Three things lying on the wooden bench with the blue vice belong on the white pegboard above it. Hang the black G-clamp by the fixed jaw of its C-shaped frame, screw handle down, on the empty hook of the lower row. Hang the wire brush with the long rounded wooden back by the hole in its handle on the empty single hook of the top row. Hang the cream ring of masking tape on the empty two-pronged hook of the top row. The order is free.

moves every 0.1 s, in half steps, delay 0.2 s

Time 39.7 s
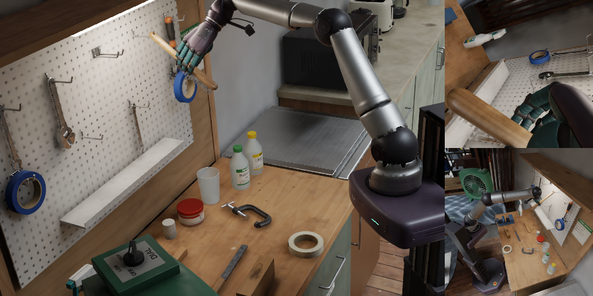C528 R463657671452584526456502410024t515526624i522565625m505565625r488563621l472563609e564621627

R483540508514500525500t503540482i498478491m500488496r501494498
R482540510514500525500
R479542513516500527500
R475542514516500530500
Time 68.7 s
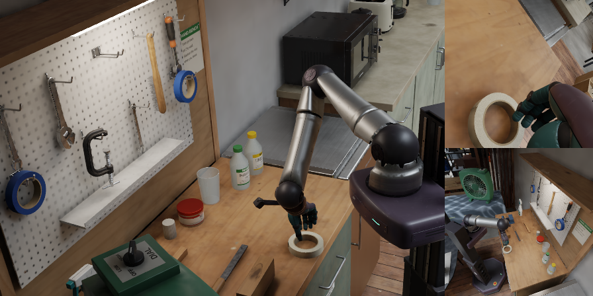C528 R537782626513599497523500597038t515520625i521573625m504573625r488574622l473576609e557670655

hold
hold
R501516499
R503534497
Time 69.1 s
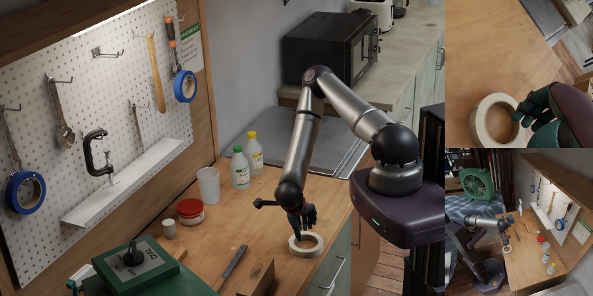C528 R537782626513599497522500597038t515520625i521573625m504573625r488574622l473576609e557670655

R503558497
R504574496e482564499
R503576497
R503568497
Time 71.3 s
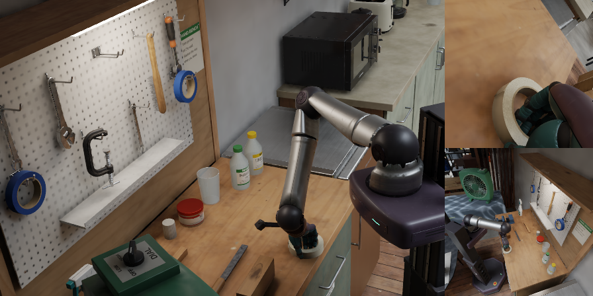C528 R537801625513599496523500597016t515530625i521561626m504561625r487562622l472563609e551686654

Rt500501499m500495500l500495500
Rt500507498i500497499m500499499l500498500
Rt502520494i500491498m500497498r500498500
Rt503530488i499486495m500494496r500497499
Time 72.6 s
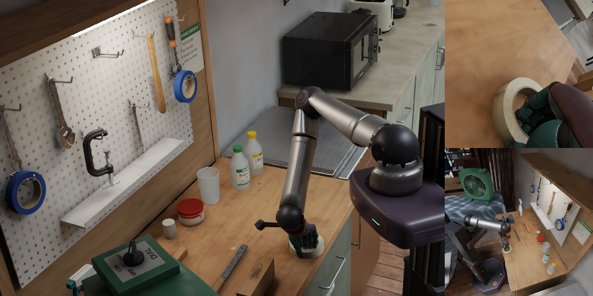C528 R537800625513599496523500597010t516533624i521560625m505557625r488562622l472556609e551686654

R483370497507492510500e524388496
R472354494511484517500e525376486
R463344494517478523500e527370476
R455344494520476525500e530372467
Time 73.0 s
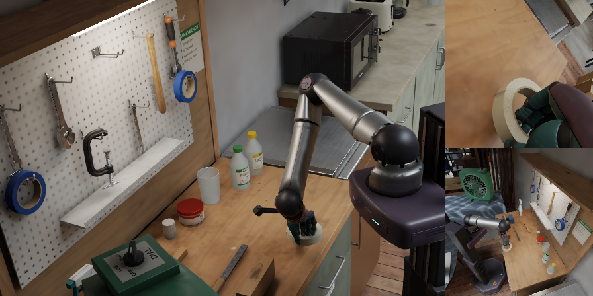C528 R535785625511599498521500598010t517534624i521560625m505557625r488562622l472556609e555673654

R446346494524474527500t500528488i499483493m500490495r500495498e530374459
R441350494525472528500e531380452
R435352494530470530500e531388446
R429354494531470531500e534394443
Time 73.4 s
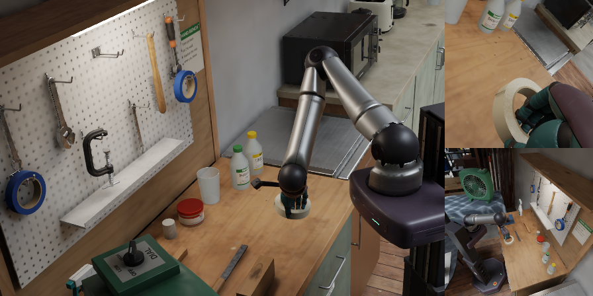C528 R527759625497600509509491599010t516534624i521560625m505557625r488562622l472556609e560652650

R425358496533470530500e534404441
R422360496534470528500e535412439
R418364497537470528500e531422441
R414366499540470528500e528432441
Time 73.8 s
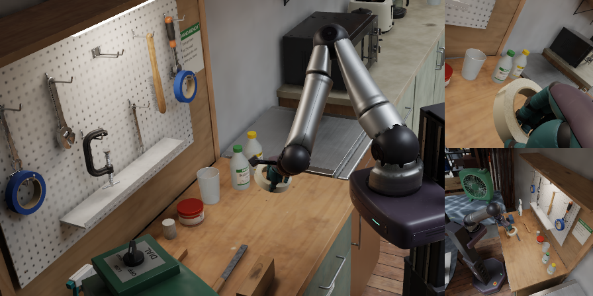C528 R515734625477595523495475597010t516533624i520560625m504557625r488561621l472556609e565634641

R411368499542470528500e523442443
R408370499542472528500e517452449
R404372500544472527500e511460455
R401374503547474527500e501470459
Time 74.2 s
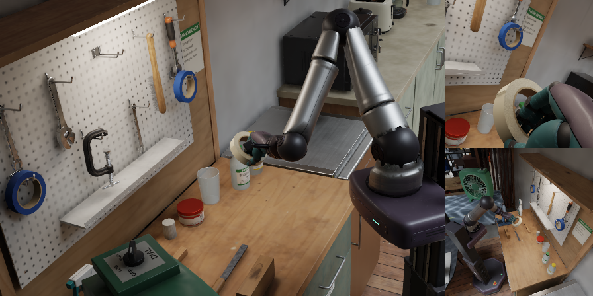C528 R497708625455581539484450585010t516533624i520560625m504557625r488561621l472556609e570620629

R398378506548476525500e492478466
R397382507551478525500t499528488e482488473
R391384510552480524500e473498482
R388388513552480524500e465506487
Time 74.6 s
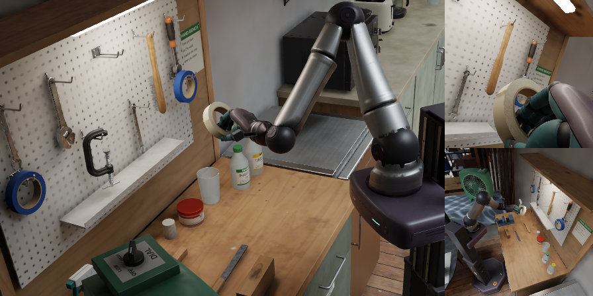C528 R482688626440564549481430569010t516533624i520560625m504557625r488561621l472556609e570617624

R384394517555482524500e455514494
R381400520555484524500e446524500
R376408525557488523500e436534504
R371416530555490521500e431544507
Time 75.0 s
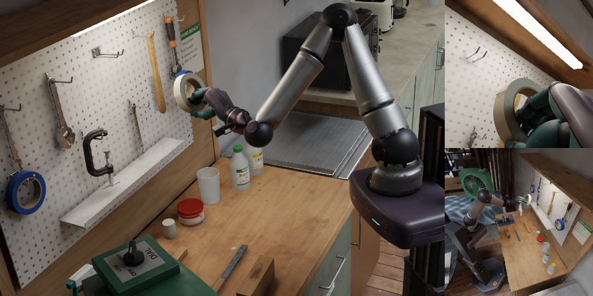C528 R460666629426535557487409539010t516533624i520560625m504557625r488561621l472556609e562618622

R376432534549492518500e428550510
R385450538541494516500
R411470535527496510500
R438484528516498507500t498528488
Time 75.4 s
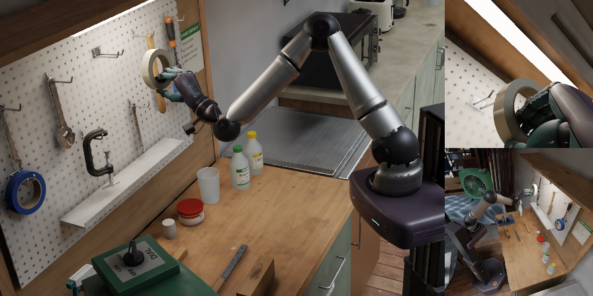C528 R440652633421511560495401512010t516533624i520560625m504557625r488561621l472556609e553624623

R466494517
hold
hold
hold
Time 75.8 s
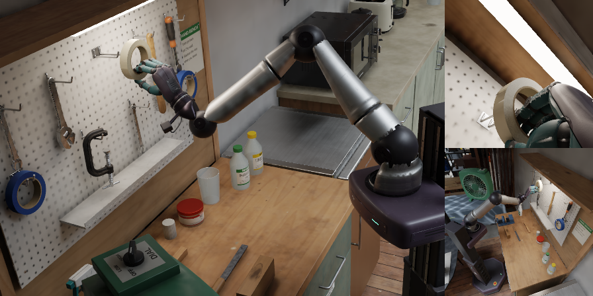C528 R427647638419500559500400500010t516533624i520560625m504557625r488561621l472556609e545630624

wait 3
R504500499
hold
hold
R490496504
R472492511
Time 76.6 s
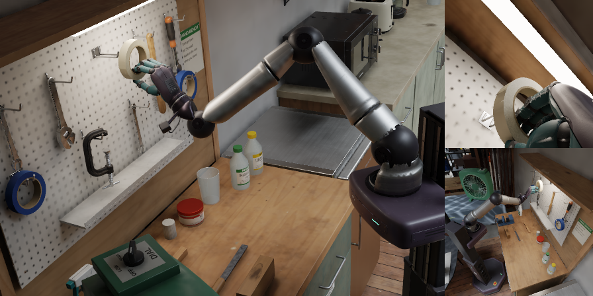C528 R427647638419500559500400500010t516533624i520560625m504557625r488561621l472556609e545631624

R449490523t498527489
R436494530
R431500535
R435508534
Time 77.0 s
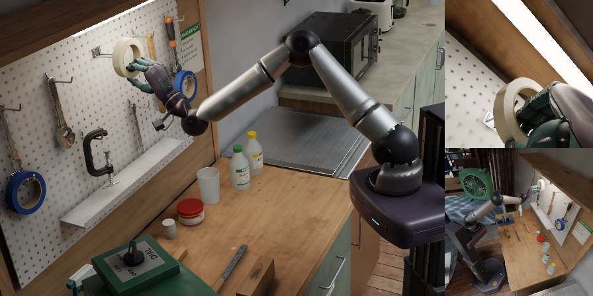C528 R421646641419500559500400500010t515533624i520560625m504557625r488561621l472556609e543633624

R450518527500498500500
R469528517
R487534510
R497532503e489524508
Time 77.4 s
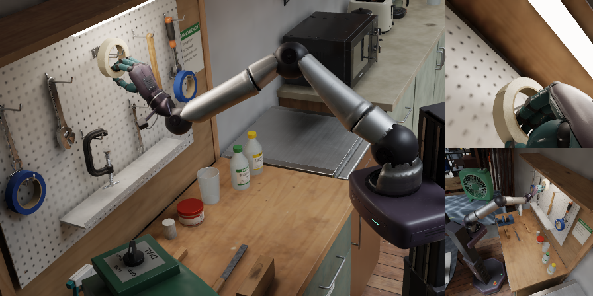C528 R410648646419500559500400500010t515533624i520559625m504557625r488561621l472556609e535640623

R501522499
hold
hold
hold
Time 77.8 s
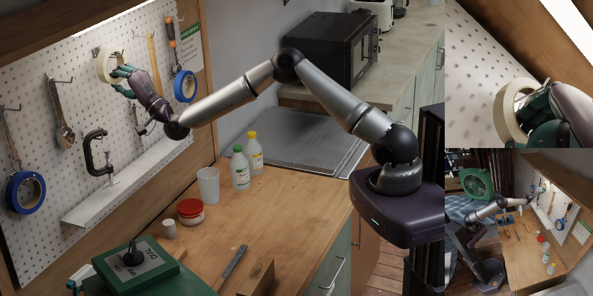C528 R409652647419500558500400500010t515533624i520559625m504557625r488561621l472556609e533645624

hold
Rt498515495i500492497m500495497r500498499
Rt500499500i500499500m500499500r500499500
Rt500498500i500502500m500502500r500502500l500502500
Rt500497499i500505500m500505500r500505500l500505500
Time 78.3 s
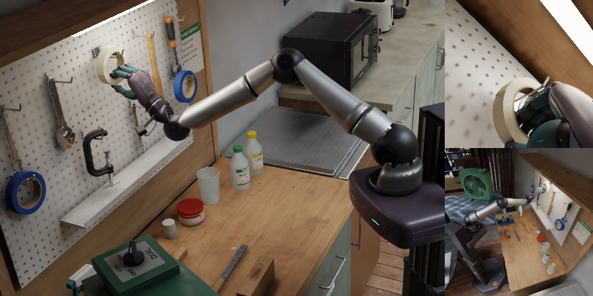C528 R409653647419500558500400500012t515531625i520559625m504557625r488561621l472556609e533645625

Rt500492499i500512500m500513500r500511500l499514500
Rr500507500l500510500
Rt500495500i501505500l500509500
Rt500499500l501505500
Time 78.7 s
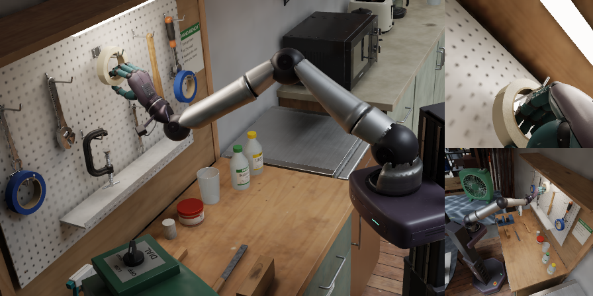C528 R409653647419500558500400500031t515523624i520570625m504568625r488570621l472568609e533645625

R513500493t500499500i500501500m500503500r500502500l501506500
R528500486
R552500473t500489500i500512500m500513500r500513500l500513500
R578502459t500483500i500518500m500518500r500516501l500515500
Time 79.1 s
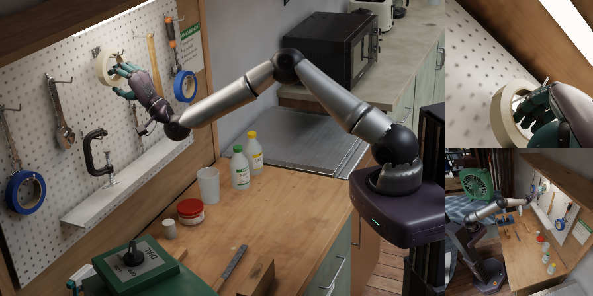C528 R409653647419500558500400500035t515522624i521571625m504571625r488572621l473574609e533645625

R598506448m500514500r500515500
R609512439t500492500i500507500
R610516441l500503499
R605518443e547456496
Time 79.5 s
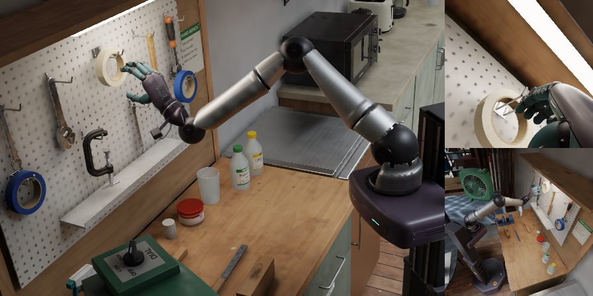C528 R424653639419500558500400500068t515505624i521589625m504589625r487589622l473589609e541635625

R589514453e538466496
R569512465e528476497
R544506476e517484497
R524504487
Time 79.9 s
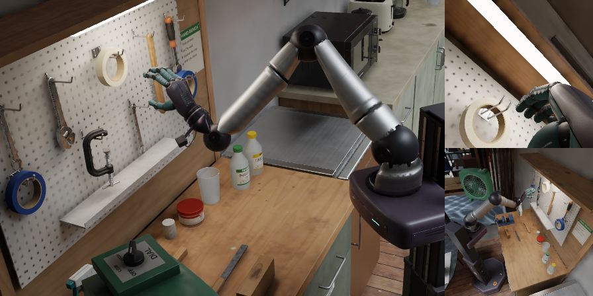C528 R439656631419500558500400500070t515504624i521589625m504589625r487590621l472592608e548629624

hold
hold
hold
hold
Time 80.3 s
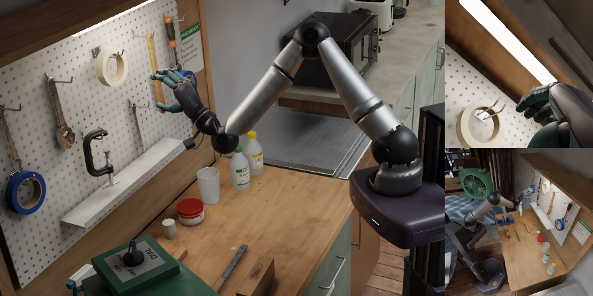C528 R442656629419500558500400500070t515504624i521589625m504589625r487590621l472592608e549628624

hold
hold
hold
hold
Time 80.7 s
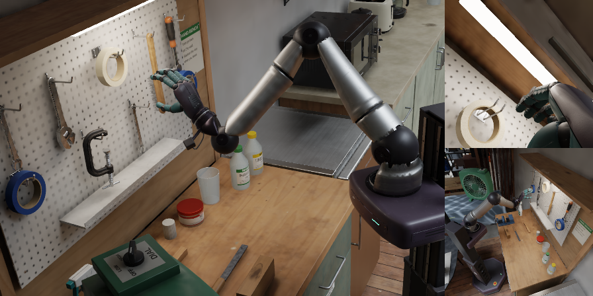C528 R442656629419500558500400500070t515504624i521589625m504589625r487590621l472592608e549628624

hold
hold
hold
hold
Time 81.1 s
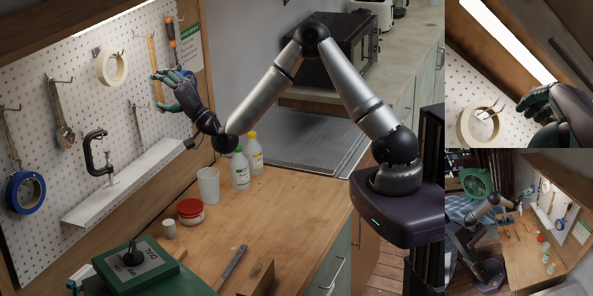C528 R442656629419500558500400500070t515504624i521589625m504589625r487590621l472592608e549628624

done
